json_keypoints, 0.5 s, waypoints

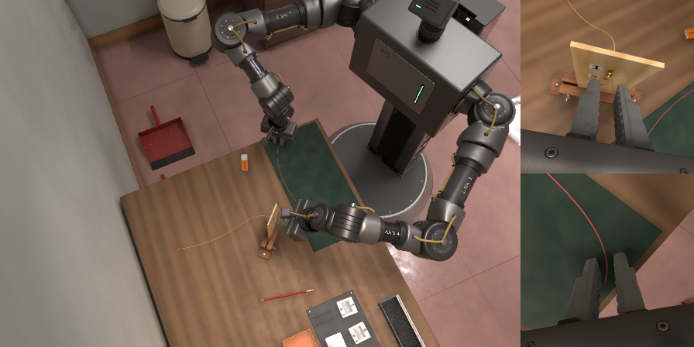R 417 -204 37, 0 0 -100, 46 -89 0, 15. L 639 42 177, 27 -56 -78, -90 -44 0, 15. Base. Camera 939 351 1600, -23 -30 -93, -74 68 -4
{"right": {"points": [417.3, -204.0, 157.2, 409.2, -188.5, 37.2, 425.4, -219.5, 37.2]}, "left": {"points": [606.7, 109.0, 271.3, 623.2, 34.3, 177.2, 654.7, 49.6, 177.1]}, "base": [0.0, 0.0, 0.000]}

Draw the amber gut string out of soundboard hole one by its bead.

{"right": {"points": [418.0, -200.5, 139.0, 409.8, -185.0, 19.1, 425.6, -216.2, 19.0]}, "left": {"points": [612.1, 100.1, 271.8, 628.7, 25.4, 177.7, 660.1, 40.7, 177.6]}, "base": [0.1, 0.0, 0.000]}
